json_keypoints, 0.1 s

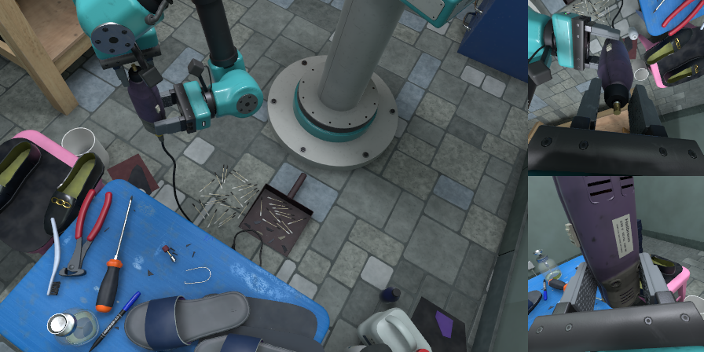R 721 -23 208, 94 -35 6, -35 -94 0, 53. L 731 -27 354, 0 0 -100, 94 -34 0, 36. Camera 895 433 917, -32 -27 -91, -74 67 7
{"right": {"points": [608.7, 18.8, 200.8, 733.8, 11.4, 207.9, 708.3, -57.2, 207.8]}, "left": {"points": [731.0, -26.6, 473.5, 757.0, -36.3, 353.5, 704.7, -17.3, 353.5]}}

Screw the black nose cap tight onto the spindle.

{"right": {"points": [608.9, 18.9, 201.3, 726.9, -7.3, 209.0, 715.3, -38.5, 208.9]}, "left": {"points": [730.9, -26.5, 473.6, 758.4, -23.8, 353.6, 703.1, -29.6, 353.6]}}
